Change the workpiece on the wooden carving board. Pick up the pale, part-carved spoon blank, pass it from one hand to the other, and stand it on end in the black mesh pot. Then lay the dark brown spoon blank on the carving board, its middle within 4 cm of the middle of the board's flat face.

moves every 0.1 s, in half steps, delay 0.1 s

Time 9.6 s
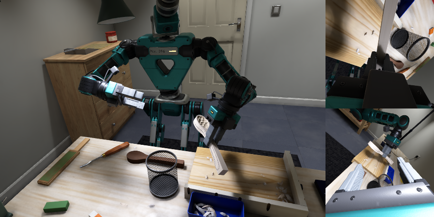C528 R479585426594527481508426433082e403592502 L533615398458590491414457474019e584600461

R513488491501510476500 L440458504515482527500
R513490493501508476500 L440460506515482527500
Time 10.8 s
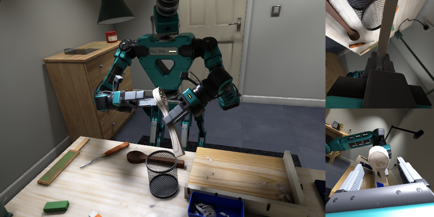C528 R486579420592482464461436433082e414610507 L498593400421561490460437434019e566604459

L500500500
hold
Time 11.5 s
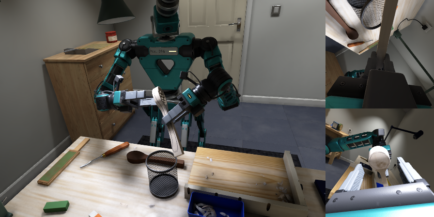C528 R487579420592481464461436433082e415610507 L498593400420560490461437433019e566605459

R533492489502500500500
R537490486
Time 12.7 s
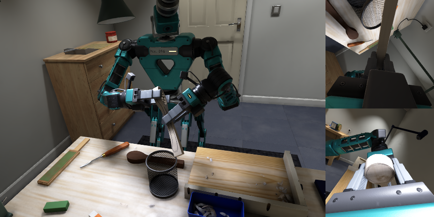C528 R499576416592482464461437433060e422608500 L498593400420560490461437433019e566605459

hold
hold
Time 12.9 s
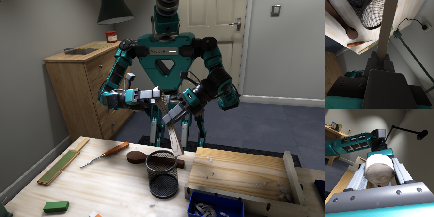C528 R499576416592482464461437433060e422608501 L498593400420560490461437433019e566605459

hold
L500502500500500498524
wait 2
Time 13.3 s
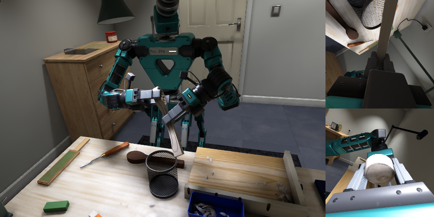C528 R499576416591482464461437433060e422608501 L498593400421560490461437433022e566605459

hold
hold
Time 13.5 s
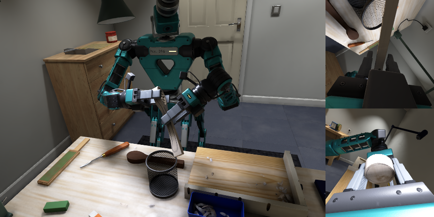C528 R499576416592482464461437433060e421608501 L498593400421560490461437433040e566605459

L500498500
L504496500
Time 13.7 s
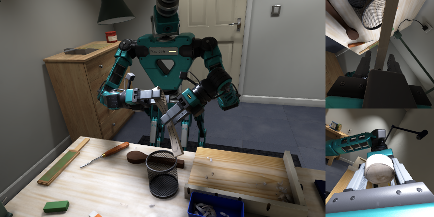C528 R499576416592482464461437433060e421608501 L498593400421560490461437433043e566605459

L510492501
R500498498 L521486504
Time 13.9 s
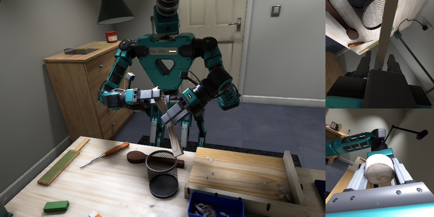C528 R499576416592482464461437433060e421608501 L498593400421560490461437433043e566605459

R498494498502502500500 L533480507
R496488496506502501500 L541486512504496496500
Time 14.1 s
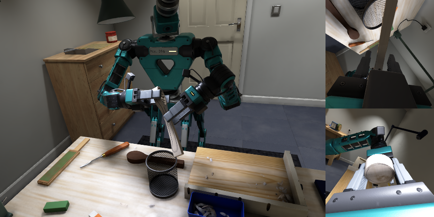C528 R499576415591482464461437432060e421607500 L501591401421560490461437433043e567604459

R493482493512504503500 L548500517507492489500
R489478489516506502500 L547524523508490483515
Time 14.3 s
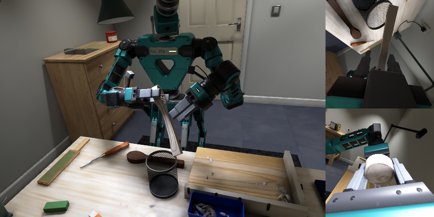C528 R498574415591484462461439431060e420606500 L506590402423562489461439431043e570604459

R487474487520508502500 L539550528510488479500
R484474484522508502500 L527572531513486474500
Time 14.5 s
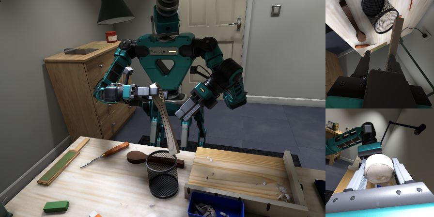C528 R497573414591487460460443429060e417603499 L510592404426566488460443428045e574604461

R484478482523508504500 L517582532515486474500
R484486480523508504500 L511586533513486474500
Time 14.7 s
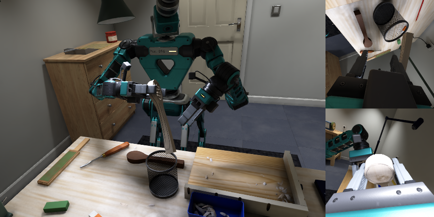C528 R495569412589492455458450424060e414598498 L514602409435575488459452422058e577607464

R482490480523508504500 L508588533513484474500
R484496482523508504500 L505582530512486477500
